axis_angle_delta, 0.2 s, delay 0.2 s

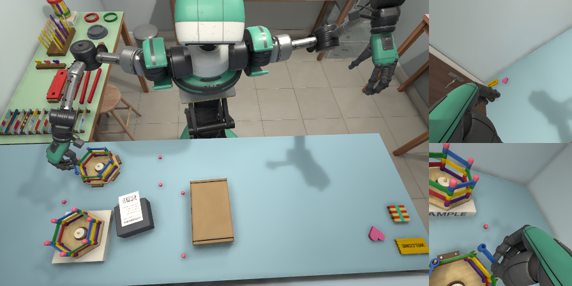R 339 -600 119, -3 4 -100, 59 -81 -4, 0, tips 18 41 124, 22 56 124, 4 51 122, -12 52 120, -27 63 109. L 359 458 400, 1 0 -100, -100 0 -1, 96, tips 15 12 123, 21 -106 124, 4 -106 125, -13 -107 122, -28 -104 102. Base. Camera 780 -130 912, -47 11 -88, 20 98 1

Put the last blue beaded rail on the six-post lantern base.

right position: 0.1 -0.1 -1.0; rotation: 0.66 -0.71 0.23 2.0; thumb: 0.1 1.5 -0.6; index: -0.1 -0.9 -0.4; middle: 0.1 -0.7 -0.4; ring: 0.0 0.0 0.1; little: 0.0 0.0 0.0
left position: 0.0 0.0 0.0
base: 0.0 0.0 0.0
